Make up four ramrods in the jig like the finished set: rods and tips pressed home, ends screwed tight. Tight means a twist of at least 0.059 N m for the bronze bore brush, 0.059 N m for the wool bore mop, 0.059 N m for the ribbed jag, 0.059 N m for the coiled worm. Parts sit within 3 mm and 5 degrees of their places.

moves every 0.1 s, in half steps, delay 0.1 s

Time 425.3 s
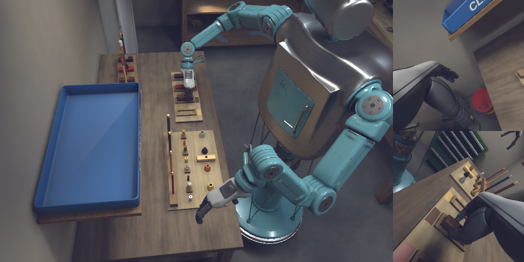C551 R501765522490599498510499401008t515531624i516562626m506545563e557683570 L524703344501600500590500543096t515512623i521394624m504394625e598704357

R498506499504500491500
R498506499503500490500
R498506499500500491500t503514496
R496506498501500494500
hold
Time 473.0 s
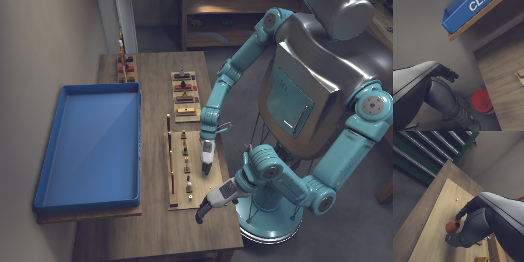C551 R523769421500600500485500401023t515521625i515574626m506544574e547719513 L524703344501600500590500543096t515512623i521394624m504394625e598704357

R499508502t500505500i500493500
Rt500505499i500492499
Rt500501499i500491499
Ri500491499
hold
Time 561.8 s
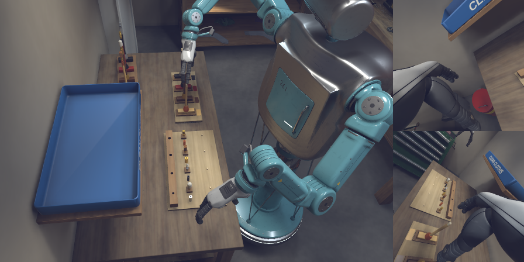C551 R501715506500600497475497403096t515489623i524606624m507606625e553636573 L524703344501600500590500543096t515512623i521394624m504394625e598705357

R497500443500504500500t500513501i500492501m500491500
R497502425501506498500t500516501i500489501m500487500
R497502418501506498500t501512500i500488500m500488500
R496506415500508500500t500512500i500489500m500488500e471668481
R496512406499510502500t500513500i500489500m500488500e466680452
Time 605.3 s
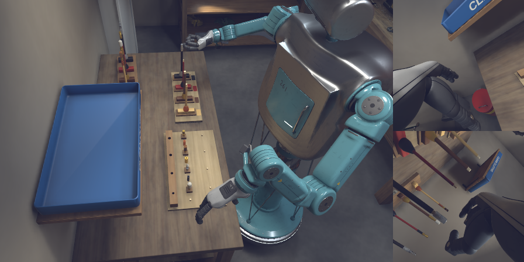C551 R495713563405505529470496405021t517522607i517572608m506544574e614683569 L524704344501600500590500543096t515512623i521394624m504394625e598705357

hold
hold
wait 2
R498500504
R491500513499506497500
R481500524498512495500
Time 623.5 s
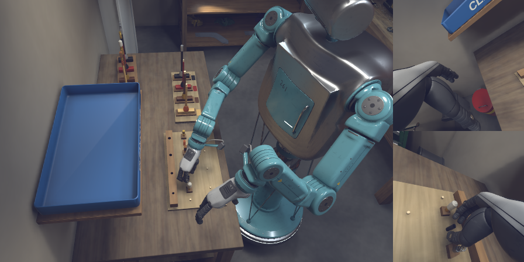C551 R504765408501600501439501421028t515526624i524568625m506568625e542714496 L524704344501600500590500543096t515512623i521394624m504394625e598705357

R500506500t500504500i500496500m500495500
Rt500504500i500496500m500495500
Rt500504500i500496500m500495500
Rt500504500i500496500m500495500
Rt500504500i500496500m500495500
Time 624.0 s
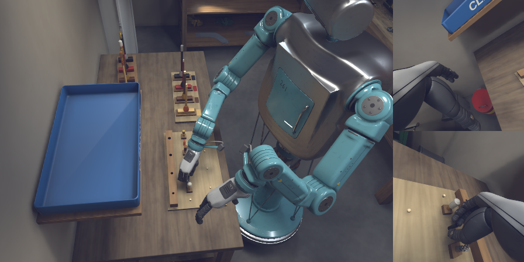C551 R504767408500600501439501421015t515531624i524562625m506560625e542715496 L524704344501600500590500543096t515512623i521394624m504394625e598705357

Rt500504500i500496500m500495500
Rt500504500i500496500m500495500
Rt500504500i500496500m500495500
Rt499500500i500495500m500499500
Ri500495500
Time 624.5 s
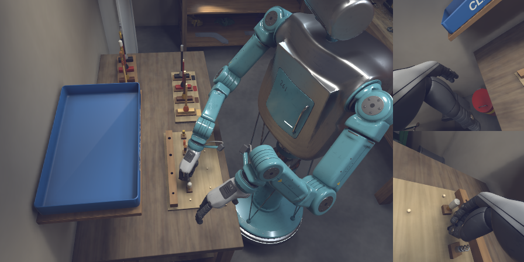C551 R504766408500600500439501421004t516536624i524556625m507554626e542715496 L524704344501600500590500543096t515512623i521394624m504394625e598705357

Rt500501500m500498499
Rt500506498i500500499m500496498
Rt501507498
Rt501507498i499500499
Rt500505499i499497499m499497499
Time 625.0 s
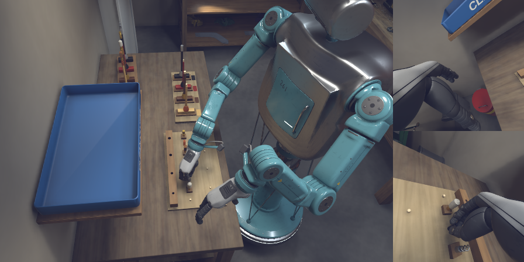C551 R504766408500600500439501421002t515537624i524554625m507552625e542715496 L524704344501600500590500543096t515512623i521394624m504394625e598705357

R500496500
R500490500
R500482500
R500478500
R500476500
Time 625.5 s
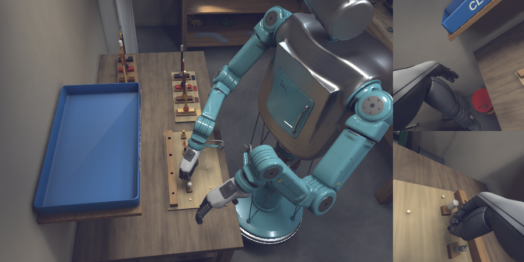C551 R504765408500600501439501421000t516538624i524554625m506551625e542714496 L524704344501600500590500543096t515512623i521394624m504394625e598705357

R500480500
R500488500
hold
hold
hold
R501474507500498500500
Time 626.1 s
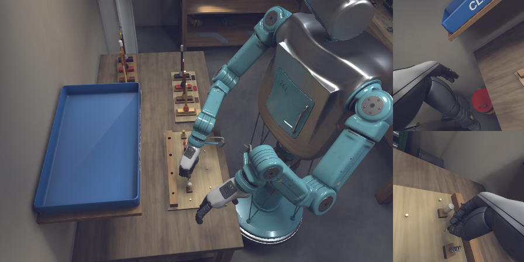C551 R504760408500600500439501421000t516538624i524554625m506551625e541714497 L524704344501600500590500543096t515512623i521394624m504394625e598705357

R499450520500494500500
R496438547500486500500
R494438573500480500500t499505499i499496499
R494438587500476500500t499505498
R494440591500474500500t499506498
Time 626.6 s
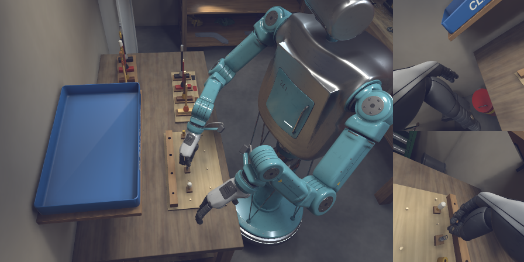C551 R503748418500600500446500416000t515538624i524554625m506551625e537712507 L524704344501600500590500543096t515512623i521394624m504394625e598705357

R496442592501474498500i499496498m500497499
R494442591501474498500
R494442593501474498500
R494440593501474498500
R494440593501474498500
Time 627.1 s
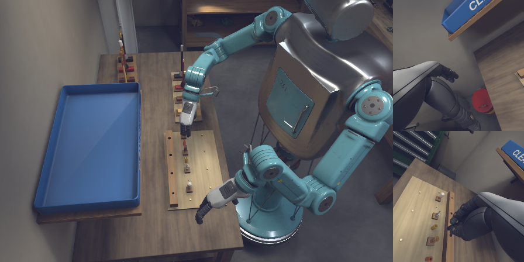C551 R502733442500600500468500405000t514538624i524554625m506551625e532702531 L524704344501600500590500543096t515512623i521394624m504394625e598705357

R493442590501474498500
R493442590501474498500
R494442593500474500500
R493446595500474500500
R494452597501474498500
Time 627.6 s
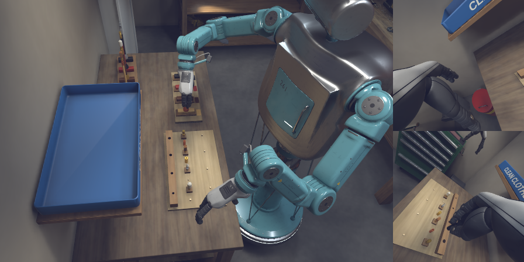C551 R500717466499600500491500400000t514538624i524554625m506551625e533686551 L524704344501600500590500543096t515512623i521394624m504394625e598705357

R492464601501474498500
R492476601501474498500
R492488597501476498500
R492496592500478500500
R492500588500478500500
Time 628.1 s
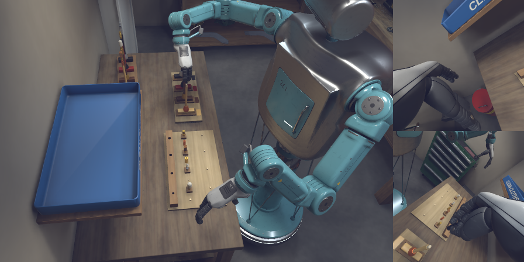C551 R499708493500600500515500401000t514538624i524554625m506550625e541670566 L524704344501600500590500543096t515512623i521394624m504394625e598705357

R492500588500478500500t500504499i499497499m500499499
R492502588501480498500
R494502589503480499500e509422509
R494502589502478501500e507432504
R494500589502478501500e508460502
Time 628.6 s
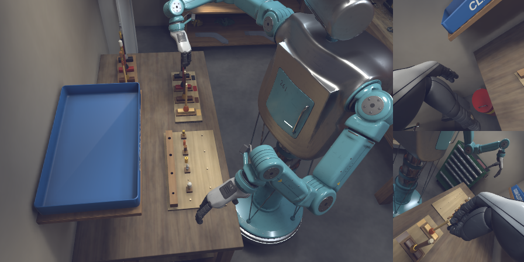C551 R496708516501600500533500406000t514538624i524554625m506551625e546652572 L524703344501600500590500543096t515512623i521394624m504394625e598705357

R494502589500478500500
R493502586500480500500t501505499i499496499
R494500571500484500500t501506498m500498499
R498502553503486499500
R499502529i499495498
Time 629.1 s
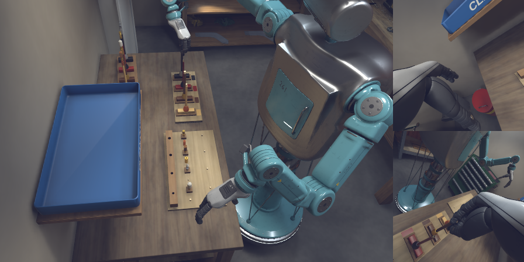C551 R495708539500600499550499413000t515538624i524554625m506551625e546648572 L524703344501600500590500543096t515512623i521394624m504394625e597705357

Rt500505499
Rt500504499i499496499m500498500
hold
R500504500m500499500
R500518500496500498500
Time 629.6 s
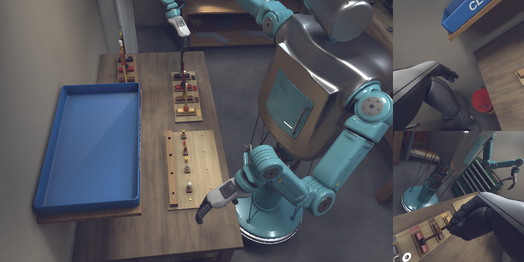C551 R494709543500600500553500415000t515538624i524554626m506551625e546650572 L524704344501600500590500543096t515512623i521394624m504394625e597705357

R500530500493500496500
R500534500
R500532500
R501524498
R501516498
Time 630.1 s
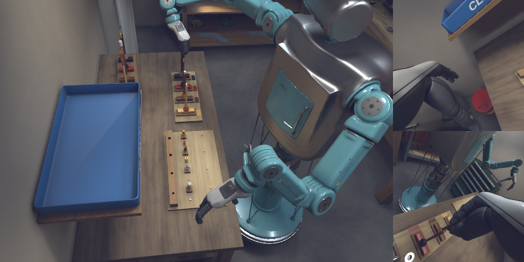C551 R495716542502600497553497415000t515538624i524554626m506551625e545657571 L524704344501600500590500543096t515512623i521394624m504394625e597705357

R500510500
R500506500
R498504499
R500506500
R499506502
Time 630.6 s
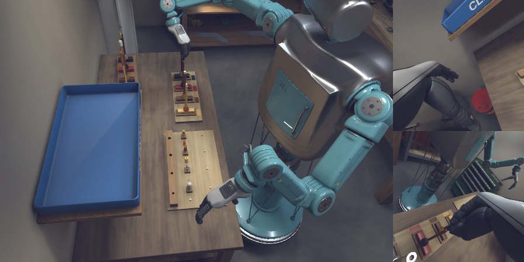C551 R495718542502600497553497415000t515538624i524554626m506551625e545659571 L524703344501600500590500543096t515512623i521394624m504394625e597705357

hold
R500504500
hold
hold
Rt500505498i499496498m500498499
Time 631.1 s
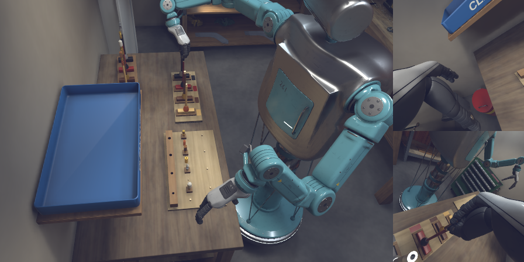C551 R495719542502600497553497415000t515538624i524554626m506551625e545659571 L524704344501600500590500543096t515512623i521394624m504394625e597705357

R500502500500504500500t500507498i499495498m500497499
R501502498498528499500e507438508
R501502498498554499500m500498499
R499502502500570500500
R498504504502574501500e531422505
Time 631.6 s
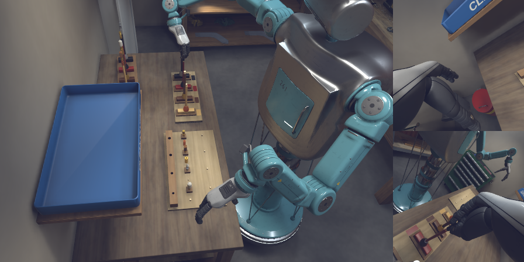C551 R495719542502600496535496407000t514538624i524553625m506550625e546647572 L524703344500600500590500543096t515512623i521394624m504394625e598705357

R500504504502572501500e545454514
R503504504500572500500e548466515
R503504504498572499500e549472514
R502502501499566502500e546480512
R500502500499540502500
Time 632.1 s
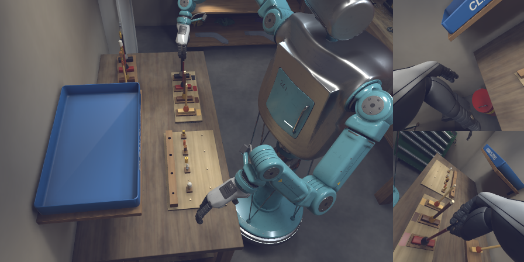C551 R495720543499600497470497405000t514538624i524553625m506550625e557633574 L524704344501600500590500543096t515512623i521394624m504394625e598705357

R500502500500514500500
Rt502505498
Rt502506498
Rt501505499i499496499
Rt500502500i500499500m500499500
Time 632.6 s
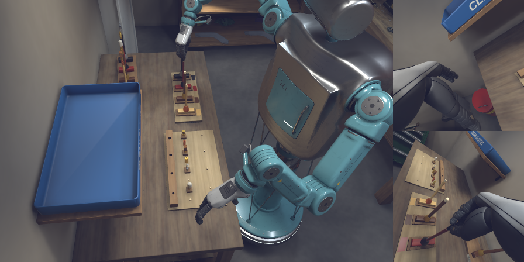C551 R495720543499600497453497412000t515538624i524553625m506550625e561631575 L524704344501600500590500543096t515512623i521394624m504394625e598705357

R498500499t499500500i500501500m500501500e504508504
Rt500499500m500502500
Rt500498500i500502500m500503500
Rt500497500i500503500m500503500
Rt500494499i500506499m500508500
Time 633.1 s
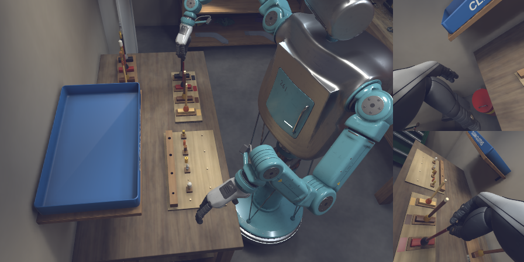C551 R495720543498600497453497412002t514536625i524555626m506552625e561632576 L524703344501600500590500543096t515512623i521394624m504394625e598705357

Rt500490500i501513499m500517500
Rt501486500i501518499m500523499
Rt501491500i499513500m500514500
Ri499505501m500505501
Ri499499501m500498501
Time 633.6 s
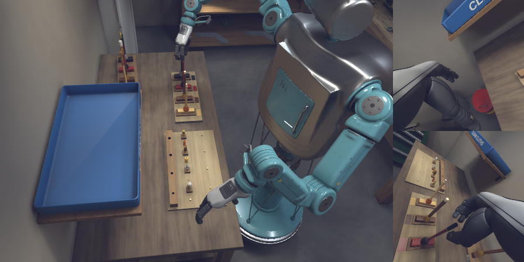C551 R494720542498600497453497412035t515523624i525573625m506574624e561632576 L524704344501600500590500543096t515512623i521394624m504394625e598705357

hold
hold
hold
Re507506504
R500498500
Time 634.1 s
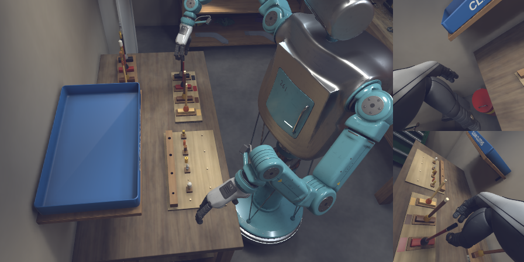C551 R494720543498600497453497412035t515522624i524572626m506572625e561632576 L524704344501600500590500543096t515512623i521394624m504394625e598705357

R500496500
R502492501e509504504
R502476505e519502507
R504464515e526496506
R506474528e521504506
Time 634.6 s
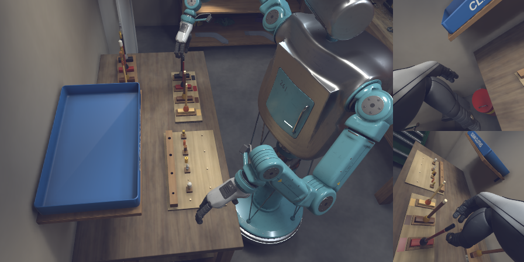C551 R495715544498600497453497412035t515522624i524572626m506572625e565633577 L524703344501600500590500543096t515512623i521394624m504394625e598705357

R505490534e519510507
R502498523e509508504
R502500510
hold
hold
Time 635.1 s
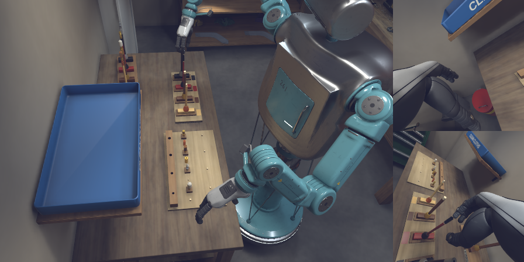C551 R496714549499600497453497412035t515522624i524572626m506572625e568635578 L524703344501600500590500543096t515512623i521394624m504394625e598705357

R500504500
R499506502e501510503
R499508502e503514504
R499510502e503512504
R502510501
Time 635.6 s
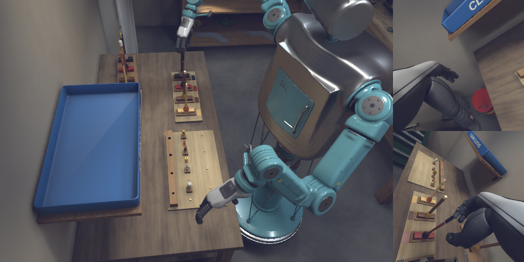C551 R496715549498600497453497412035t515522624i524572626m506572625e568636579 L524704344501600500590499543096t515512623i521394624m504394625e598705357

R502510501
R502510501
R501514503
R500518504
R502522505
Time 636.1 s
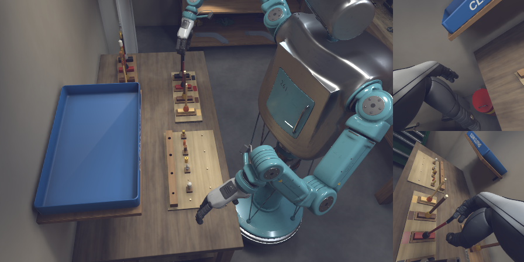C551 R496717549498600496453496412034t515522624i524571625m506572625e568638579 L524704344500600500590500543096t515512623i521394624m504394625e598704357

R503524504
R501522503
R503522504i500503501
R503526504
Ri500504501
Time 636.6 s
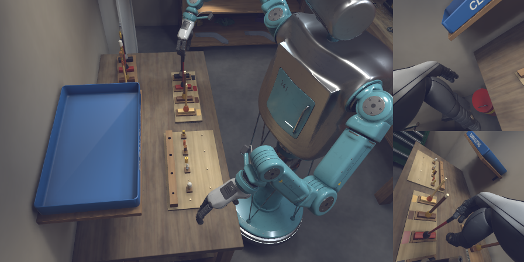C551 R496718549497600495453495412034t515522624i524570625m506572625e568638579 L525704343500600500590500543096t515512623i521394624m504394625e598705357

hold
Ri500505502
hold
Ri500505502
R499516502
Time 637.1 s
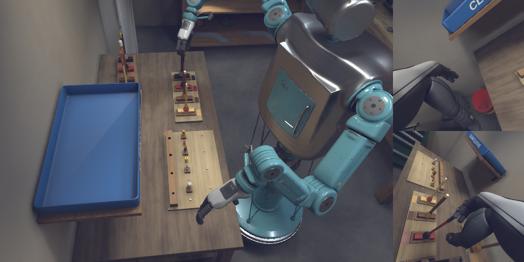C551 R496718549497600495453494412035t515522624i524571625m506572625e568639579 L525704343500600500590500543096t515512623i521394624m504394625e598705357

R497506501
R498496499
R499484497i500503501
R500468487i500501500
R502458474502502501500i500498499
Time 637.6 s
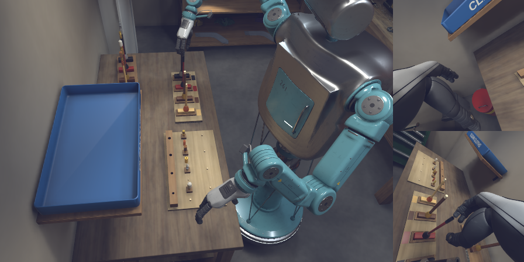C551 R496716549498600497453496412037t515522624i524575626m506572625e568638579 L524704344501600500590499543096t515512623i521394624m504394625e598705357

R504472439500504500500i500497499
R504494408500504500500
R505508393501504498500
R506510391501506498500i500499500
R507510392500506500500e454486481
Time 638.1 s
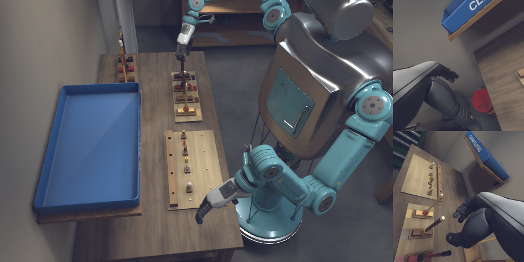C551 R497712528499600498450498413035t515522624i524573625m506572625e566633578 L524703344501600500590500543096t515512623i521394624m504394625e598704357

R507508392500506500500e445486477
R506510389e438496476
R506510391498504499500e436516477
R507510405498504499500e450544488
R504508421500504500500
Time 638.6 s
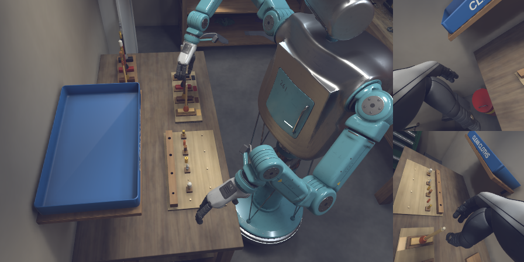C551 R499715499500600499447499415035t515522624i524572625m506572625e551632572 L524703344501600500590500543096t515512623i521394624m504394625e598705357

R502508429499506502500
R500512437499506502500e487682491
R499516439500506500500e485672468
R500520433
R503532423500504500500
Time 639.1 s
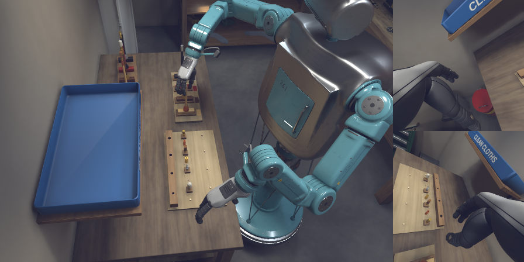C551 R499718481500600499443499418035t515522624i524572625m506572625e544669569 L524703344501600500590500543096t515512623i521394624m504394625e598705357

R506546413500504500500
R505558411500504500500
R505564411502504501500
R504566412502506501500
R503566414500506500500
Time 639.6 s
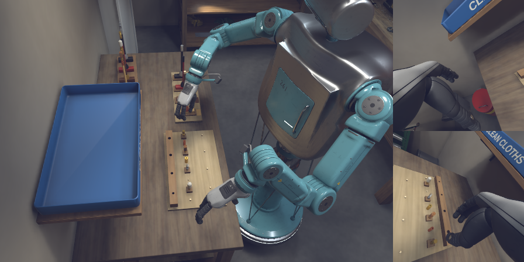C551 R500732458500600500440500420035t515522624i524572625m506572625e538696548 L524703344501600500590500543096t515512623i521394624m504394625e598705357

R503566414500504500500
R505568415500504500500
R505570420500504500500
R504574426499504502500
R501568449499504502500
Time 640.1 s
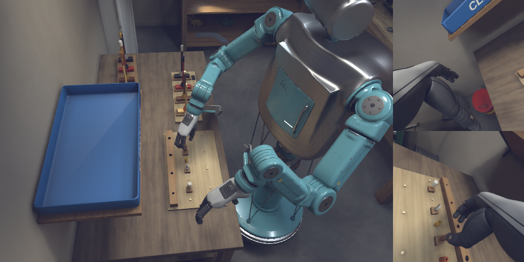C551 R501750436501600501436501423035t515522624i524572625m506572625e539710525 L524704344501600500590500543096t515512623i521394624m504394625e598704357

R501558476
R501538494
hold
hold
hold
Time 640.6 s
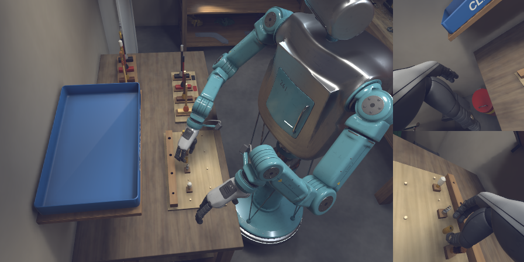C551 R501761430500600500435500424035t515522624i524572625m506572625e542714517 L524703344501600500590500543096t515512623i521394624m504394625e598705357

R497514501t500503500i500496500m500496500
R497526501t500504500i500495500m500495500
R500526500i500495500m500495500
R500520500t500503500i500495500m500495500
R500514500t500503500i500495500m500495500
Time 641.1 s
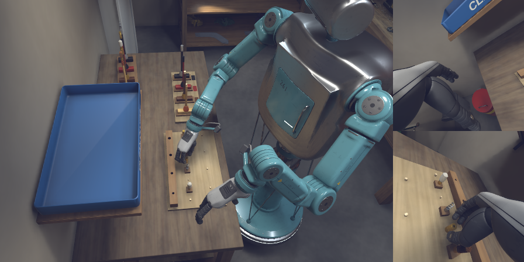C551 R501765430500600500435500424026t515526624i524567625m506567625e543715517 L524704344501600500590500543096t515512623i521394624m504394625e598705357

Rt500503500i500495500m500495500
Rt500503500i500495500m500495500
Rt500504500i500495500m500495500
Rt500504500i500495500m500495500
Rt500504500i500494500m500495500
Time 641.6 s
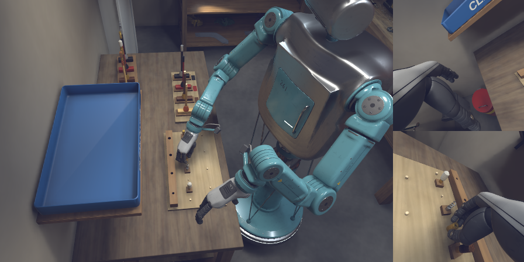C551 R501766430500600500435500424014t515530624i524559626m506559625e543715517 L524704344501600500590500543096t515512623i521394624m504394625e598705357

Rt500504500i500494500m500495500
Rt500504501i500494500m500495500
Rt500503499i499498499m500498499
Rt501508497i499497497m500497497
Rt501513495i498495497m500495496
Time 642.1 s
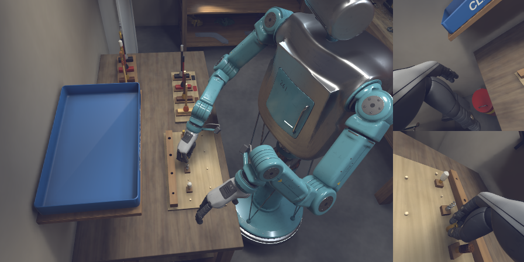C551 R501766430500600500435500424008t515532625i524555626m506555626e543715517 L524704344501600500590500543096t515512623i521394624m504394625e598705357

R500500500
R500494500i498493498m499494498
R500490500
R500482500
R500478500
